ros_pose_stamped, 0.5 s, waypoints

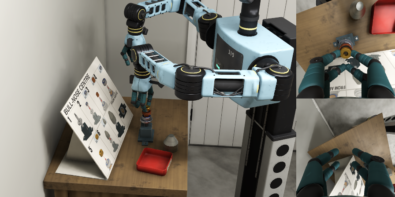R 342 -377 200, 0 0 -100, -65 76 0, 30, tips 19 -23 131, 19 23 131, -19 23 131, -19 -23 131. L 393 -130 139, 0 0 -100, 64 77 0, 19, tips 18 17 130, 19 -17 131, -19 -5 126, -19 6 127. Base. Camera 895 1344 1108, -29 -81 -52, -95 33 2
right_pose: {position: {x: 0.3422, y: -0.3773, z: 0.1996}, orientation: {x: 0.346, y: -0.938, z: -0.001, w: 0.002}}
right_gripper: {position: 0.0304}
right_thumb: {thumb_x: 0.0186, thumb_y: -0.0232, thumb_z: 0.1312}
right_index: {index_x: 0.0186, index_y: 0.0234, index_z: 0.1312}
right_middle: {middle_x: -0.0186, middle_y: 0.0234, middle_z: 0.1313}
right_ring: {ring_x: -0.0186, ring_y: -0.0234, ring_z: 0.1313}
left_pose: {position: {x: 0.3931, y: -0.1296, z: 0.1393}, orientation: {x: -0.342, y: -0.940, z: -0.001, w: 0.002}}
left_gripper: {position: 0.0186}
left_thumb: {thumb_x: 0.0180, thumb_y: 0.0174, thumb_z: 0.1303}
left_index: {index_x: 0.0186, index_y: -0.0174, index_z: 0.1310}
left_middle: {middle_x: -0.0186, middle_y: -0.0049, middle_z: 0.1263}
left_ring: {ring_x: -0.0186, ring_y: 0.0061, ring_z: 0.1267}
base: {forward: 0.0000, left: 0.0000, turn_left: 0.000}

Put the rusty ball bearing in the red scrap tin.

right_pose: {position: {x: 0.3421, y: -0.3773, z: 0.1997}, orientation: {x: 0.346, y: -0.938, z: -0.001, w: 0.002}}
right_gripper: {position: 0.0308}
right_thumb: {thumb_x: 0.0186, thumb_y: -0.0235, thumb_z: 0.1313}
right_index: {index_x: 0.0186, index_y: 0.0236, index_z: 0.1313}
right_middle: {middle_x: -0.0186, middle_y: 0.0236, middle_z: 0.1313}
right_ring: {ring_x: -0.0186, ring_y: -0.0236, ring_z: 0.1313}
left_pose: {position: {x: 0.3971, y: -0.1199, z: 0.1430}, orientation: {x: -0.065, y: -0.998, z: -0.002, w: 0.000}}
left_gripper: {position: 0.0041}
left_thumb: {thumb_x: 0.0181, thumb_y: 0.0008, thumb_z: 0.1240}
left_index: {index_x: 0.0186, index_y: 0.0088, index_z: 0.1189}
left_middle: {middle_x: -0.0186, middle_y: 0.0072, middle_z: 0.1192}
left_ring: {ring_x: -0.0186, ring_y: -0.0061, ring_z: 0.1199}
base: {forward: -0.0002, left: 0.0001, turn_left: 0.000}
